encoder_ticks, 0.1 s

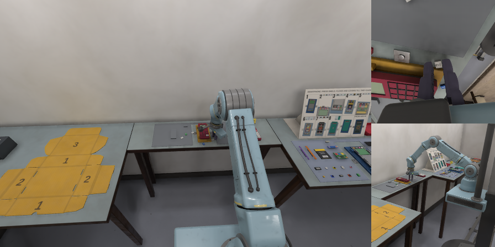R joints -1 58 -6 81 -5 48 44, 664 -23 828, 0 0 -100, -90 -43 0, 14. Torso joints 543. Camera 23 181 1536, 73 -4 -68, -5 -100 0
2035,2706,1983,2973,1986,2596,2554,14,543

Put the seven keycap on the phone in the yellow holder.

2035,2717,1984,2972,1991,2584,2557,14,543
